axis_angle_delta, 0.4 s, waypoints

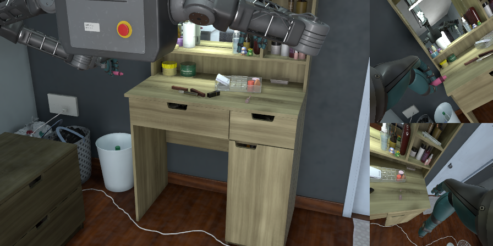R 465 -297 1033, 0 0 -100, 83 -56 0, 96, tips 15 -12 123, 23 106 124, 6 106 125, -10 40 66. L 418 291 889, 54 0 -84, -84 1 -54, 10, tips 15 -34 125, 24 -59 125, 6 -59 125, -10 -43 56. Base. Camera -1138 -648 1417, 86 33 -40, 36 -93 0

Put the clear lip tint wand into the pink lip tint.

right position: 0.0 -0.1 0.1; rotation: 0.06 -1.00 0.02 0.2; thumb: 0.0 0.0 0.0; index: 0.0 0.0 0.0; middle: 0.0 0.0 0.0; ring: 0.0 0.0 0.0
left position: 0.0 0.0 0.1; rotation: 0.36 -0.04 -0.93 0.4; gripper: 0.0; thumb: 0.2 -2.5 -1.0; index: -0.2 1.3 -0.5; middle: 0.0 1.1 -0.5; ring: 0.0 0.1 0.0
base: 1.0 0.0 9.8
